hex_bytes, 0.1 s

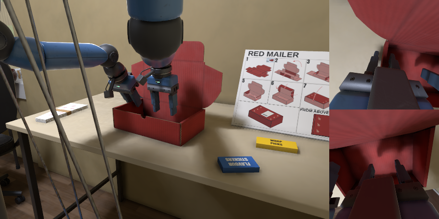R 0 250 788, 8 99 12, 83 0 -56, 60. L -120 252 897, 31 83 47, 84 0 -55, 32. Base. Camera 325, 0 30 95, 100 0 0

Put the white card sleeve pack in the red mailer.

8158C17697ED7F08B73BF82F75F75080D7AE7E6455800800800
